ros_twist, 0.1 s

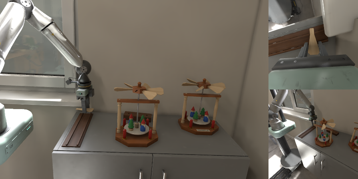R 330 368 57, 4 5 -100, 19 98 5, 34. Camera 522 -693 492, 5 96 -29, 100 -4 5

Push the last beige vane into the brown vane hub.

twist: {linear: {x: 0.025, y: -0.208, z: 0.088}, angular: {x: 0.26, y: -0.19, z: -1.00}}
gripper: {position: 0.000}
